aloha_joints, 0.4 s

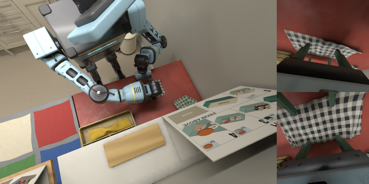R joints 104 -15 -93 57 -95 84 -96, 473 145 32, -8 1 -100, 22 98 0, 84. L joints 42 39 -44 144 21 -99 49, 373 162 34, 47 -13 -87, 23 97 -2, 84. Torso joints 414. Base. Camera 650 -111 964, -26 21 -94, 54 84 4
[0.735, 0.683, -0.776, 2.505, 0.374, -1.727, 0.852, 0.76, 1.815, -0.254, -1.631, 0.995, -1.660, 1.466, -1.668, 0.77, 0.414, 0.000, 0.000, 0.000]

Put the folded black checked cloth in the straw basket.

[0.704, 0.706, -0.776, 2.485, 0.357, -1.674, 0.844, 0.76, 1.792, -0.258, -1.647, 0.982, -1.672, 1.444, -1.674, 0.77, 0.414, 0.000, 0.000, 0.000]
